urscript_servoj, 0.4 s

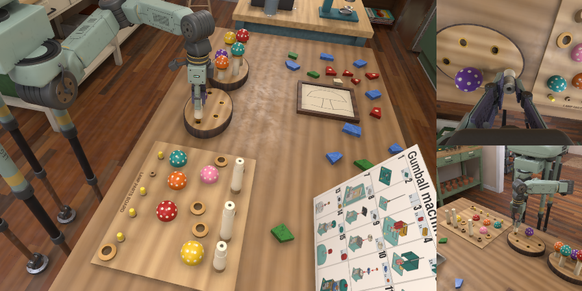R joints -84 102 75 118 72 97 137, 605 159 123, 0 0 -100, 11 -99 0, 20. Torso joints 590. Base. Camera 759 -581 689, -7 70 -71, 99 15 5
servoj([-1.4592, 1.7837, 1.3112, 2.0514, 1.2619, 1.6949, 2.3887])
rq_move(212)
set_torso([0.590])
set_base([0.000, 0.000, 0.0000])

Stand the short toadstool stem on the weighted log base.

servoj([-1.4627, 1.7562, 1.3514, 2.0813, 1.3026, 1.6667, 2.3761])
rq_move(228)
set_base([0.000, 0.000, 0.0001])
